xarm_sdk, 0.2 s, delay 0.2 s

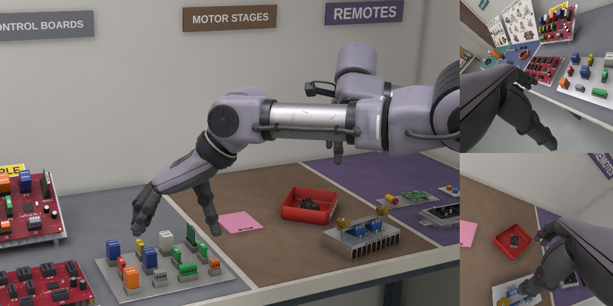R 387 -396 1057, 0 0 -100, 10 -99 0, 83, tips 15 -2 124, 25 96 125, 5 96 125, -11 41 66, -27 38 59. L 622 -17 1036, 0 0 -100, -100 0 0, 96, tips 15 12 123, 26 -105 124, 5 -106 125, -16 -106 122, -40 -102 103. Base. Camera 385 926 1483, 16 -94 -32, -99 -17 2
right.set_servo_cartesian([386.6, -395.9, 1057.4, -180.0, -0.1, 5.8])
right.set_gripper_position(737)
right.move_thumb(14.9, -2.3, 124.1)
right.move_index(25.0, 96.0, 125.1)
right.move_middle(5.0, 96.0, 125.0)
right.move_ring(-11.4, 40.6, 65.8)
right.move_little(-27.1, 38.0, 59.4)
left.set_servo_cartesian([622.5, -17.0, 1035.6, 180.0, 0.0, -90.0])
left.set_gripper_position(850)
left.move_thumb(15.0, 12.0, 123.1)
left.move_index(25.9, -105.4, 124.4)
left.move_middle(5.0, -106.2, 125.3)
left.move_ring(-16.1, -106.3, 121.7)
left.move_little(-39.7, -102.0, 103.2)
base.move(0.0, 0.0, 0.0)

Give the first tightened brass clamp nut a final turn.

finish()
